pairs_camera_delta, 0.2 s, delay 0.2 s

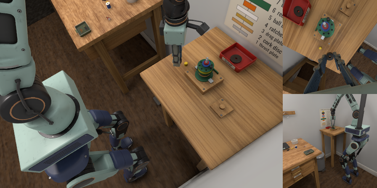R 137 -137 675, 20 45 87, -24 88 -40, 28. Base. Camera 1479, -19 -45 -87

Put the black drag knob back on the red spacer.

position x=+0 y=-17 z=-40 rotation rx=-3.3 ry=-7.7 rz=-14.5 grip=-11 | base forward=+0 left=+0 turn_left=+0.0
